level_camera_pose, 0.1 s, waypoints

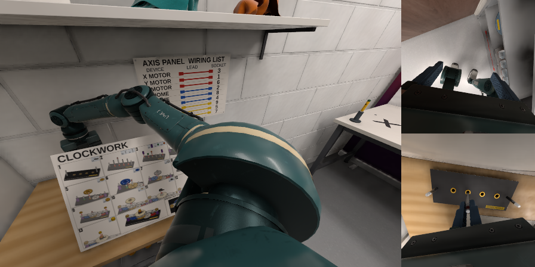R -449 425 418, 0 100 0, 73 0 68, 9. L -284 648 -115, -8 99 8, 18 -7 98, 110. Base. Head -72 34. Camera 1313, 0 57 82, 100 0 0
R388606355500600500573500568009 L429662221492599508518493598110 B500500500 E500500

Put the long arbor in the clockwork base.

R388607355501600501574499568000 E501500
